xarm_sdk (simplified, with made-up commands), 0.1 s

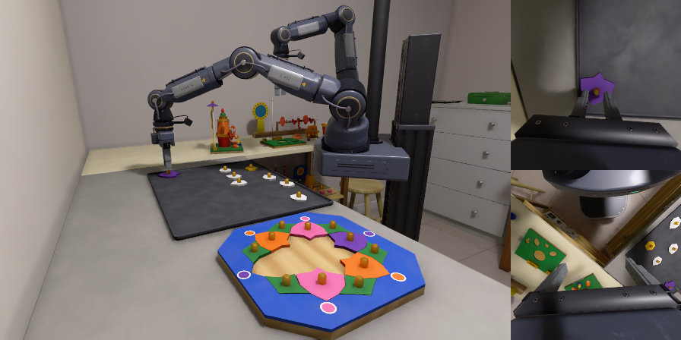R 342 -91 281, 0 0 -100, 0 100 0, 110. L 662 314 47, 0 0 -100, -66 75 0, 28. Base. Camera 56 1183 304, 29 -92 -27, -95 -30 -2
right.set_servo_cartesian([342.3, -91.1, 281.2, -179.9, -0.1, -180.0])
right.set_gripper_position(850)
left.set_servo_cartesian([662.0, 313.9, 46.6, 180.0, 0.0, -138.6])
left.set_gripper_position(215)
base.move(0.0, 0.0, 0.0)

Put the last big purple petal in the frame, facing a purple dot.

right.set_servo_cartesian([342.5, -91.0, 281.2, -179.9, 0.0, -180.0])
left.set_servo_cartesian([661.1, 314.2, 45.6, 180.0, 0.0, -138.6])
